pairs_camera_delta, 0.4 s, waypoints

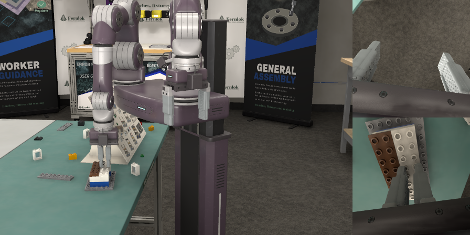R -249 159 1532, -1 97 25, 100 -1 8, 14. L 26 -1 1104, 0 97 24, 84 -13 53, 94. Base. Camera 1360, 0 -97 -25

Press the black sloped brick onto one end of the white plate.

R: position x=-58 y=-8 z=-11 rotation rx=-0.2 ry=-7.8 rz=-2.2 grip=+34 | L: position x=+0 y=+0 z=+0 | base forward=+1 left=+0 turn_left=+0.0
